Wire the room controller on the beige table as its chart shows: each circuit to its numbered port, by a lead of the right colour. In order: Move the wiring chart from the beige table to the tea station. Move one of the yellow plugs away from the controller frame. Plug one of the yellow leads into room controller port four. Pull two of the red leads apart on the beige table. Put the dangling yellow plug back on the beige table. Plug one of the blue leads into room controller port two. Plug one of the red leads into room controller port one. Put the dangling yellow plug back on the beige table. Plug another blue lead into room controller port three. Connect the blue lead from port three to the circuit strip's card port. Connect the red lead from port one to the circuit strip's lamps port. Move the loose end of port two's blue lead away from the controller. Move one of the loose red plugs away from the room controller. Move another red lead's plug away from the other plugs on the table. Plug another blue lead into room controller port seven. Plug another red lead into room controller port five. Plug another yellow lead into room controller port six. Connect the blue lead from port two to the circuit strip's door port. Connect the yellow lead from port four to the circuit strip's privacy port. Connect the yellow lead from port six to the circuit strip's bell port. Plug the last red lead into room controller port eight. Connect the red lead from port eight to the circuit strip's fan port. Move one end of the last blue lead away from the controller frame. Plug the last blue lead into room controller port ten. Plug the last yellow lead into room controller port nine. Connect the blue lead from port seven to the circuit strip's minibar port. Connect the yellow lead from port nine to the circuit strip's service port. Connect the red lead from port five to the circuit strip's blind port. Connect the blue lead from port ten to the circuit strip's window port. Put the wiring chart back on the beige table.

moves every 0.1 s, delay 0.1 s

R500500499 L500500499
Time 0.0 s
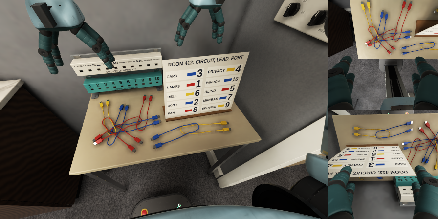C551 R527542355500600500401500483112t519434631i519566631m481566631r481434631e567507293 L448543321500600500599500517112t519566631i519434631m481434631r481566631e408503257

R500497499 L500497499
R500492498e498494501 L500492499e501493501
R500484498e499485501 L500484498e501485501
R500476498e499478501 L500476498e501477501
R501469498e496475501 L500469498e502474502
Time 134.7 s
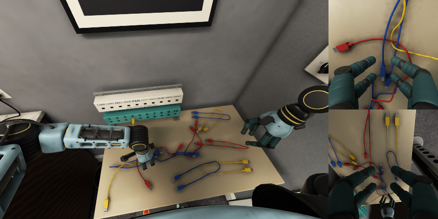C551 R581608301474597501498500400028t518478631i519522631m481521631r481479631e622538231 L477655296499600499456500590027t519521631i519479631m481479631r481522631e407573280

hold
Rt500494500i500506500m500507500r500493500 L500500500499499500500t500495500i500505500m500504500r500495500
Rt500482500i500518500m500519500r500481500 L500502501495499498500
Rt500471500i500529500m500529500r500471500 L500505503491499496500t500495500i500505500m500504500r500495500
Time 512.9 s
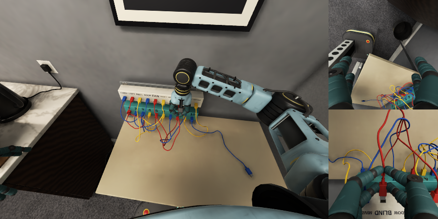C551 R517617340500600504401500513000t519494631i519508631m481512631r481487631e585572303 L381608272525596509467500595112t519566631i519434631m481434631r481566631e380546192

R502506501
hold
hold
hold
R502498503499499500500
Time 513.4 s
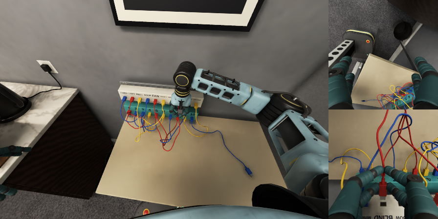C551 R518619340500600505401500513000t519494631i519509631m481512631r481487631e585572302 L381608272525596509467500595112t519566631i519434631m481434631r481566631e380546192

R502497506498497500500
R502497508
R502498508
R502499507
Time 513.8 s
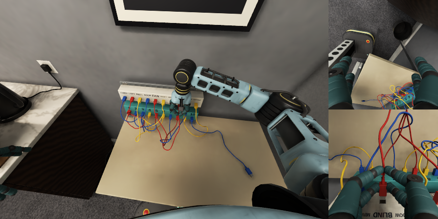C551 R518618343500600503401500510000t519494631i519509631m481512631r481487631e584572303 L381608272525596509467500595112t519566631i519434631m481434631r481566631e380546192

R502499506
R502499505
R502499505
hold
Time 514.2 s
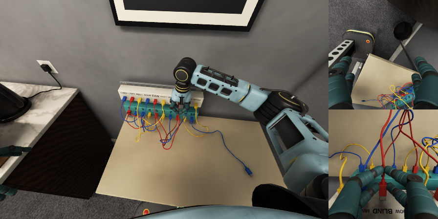C551 R518618345500600503401500510000t519494631i519508631m481512631r481487631e583571304 L381608272525596509467500595112t519566631i519434631m481434631r481566631e380546192

hold
hold
R502500504
R502500508
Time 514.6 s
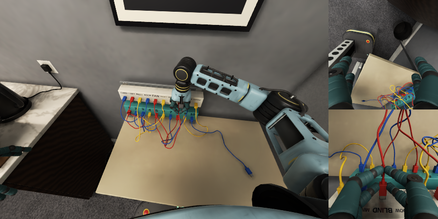C551 R518618345500600503401500510000t519494631i519509631m481512631r481487631e583571304 L381608272525596509467500595112t519566631i519434631m481434631r481566631e380546193

R503500511
R503499512
R503500512m500462473
hold
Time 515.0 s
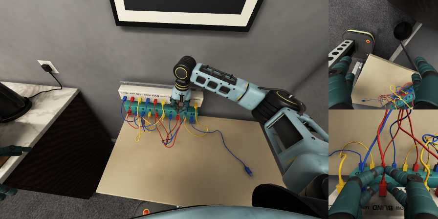C551 R519618349500600502401500510000t519494631i519509631m481512631r481487631e582571306 L381608273525596509467500595112t519566631i519434631m481434631r481566631e380546194

R502501504
R502501500
R501501499
hold
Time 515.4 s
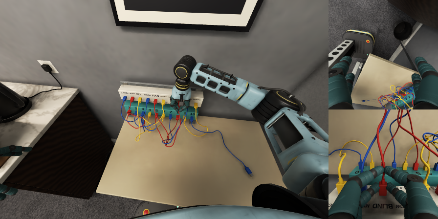C551 R519618348500600503401500510000t519494631i519509631m481512631r481487631e582571305 L381608273525596509467500595112t519566631i519434631m481434631r481566631e380546193

hold
hold
R501500499
hold
hold
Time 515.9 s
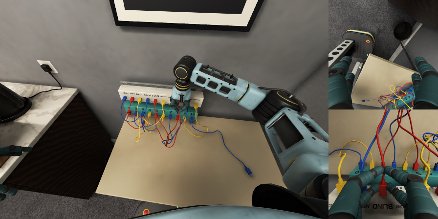C551 R519618347500600503401500510000t519494631i519509631m481512631r481487631e582571304 L381608272525596509467500595112t519566631i519434631m481434631r481566631e380546193

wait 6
Rt500524485i500466476m500466478r500534478
R501499500t500508493i500484490m500483490r500518490
Rt500490499i500506499m500503499r500498499
Rt500486500i500513500m500509500r500492500
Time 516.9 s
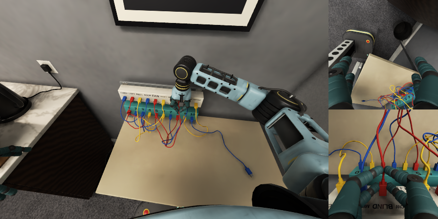C551 R519618347500600503401500510002t519491630i519509630m481513630r481485631e582571304 L381608272525596509467500595112t519566631i519434631m481434631r481566631e380546192

Rt500485501i500516502m500510501r500492501
Rt500492501i500511502m500508501r500493501
Rt500498500i500504500m500503500r500497500
R502500499
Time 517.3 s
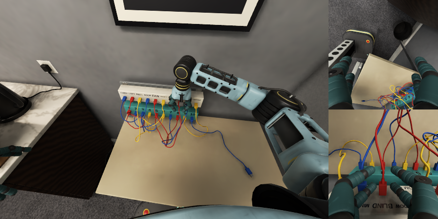C551 R519618347500600503401500510029t519478631i519522631m481522631r481478631e582571304 L381608272525596509467500595112t519566631i519434631m481434631r481566631e380546192

Ri500499500r500501500
R501499499
R501496496
R500492491
R500486481500501500500
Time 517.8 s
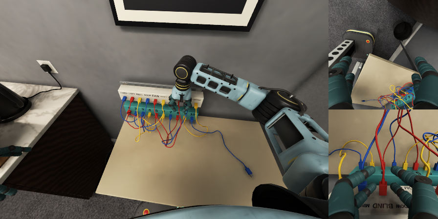C551 R519617347500600503401500510028t519478631i519522631m481522631r481479631e583571304 L381608272525596509467500595112t519566631i519434631m481434631r481566631e380546192

R499479468500502500500
R505479462500508500500
R515485461499518500500
R527493466499528500500
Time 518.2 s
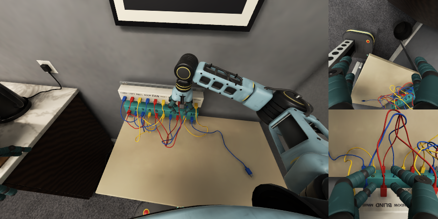C551 R519611337500600504401500516028t519478631i519521631m481522631r481479631e588570302 L381608272525596509467500595112t519566631i519434631m481434631r481566631e380546192

R536499470498536500500
R540503473498540500500
R542504475498542500500
R542505476499542500500
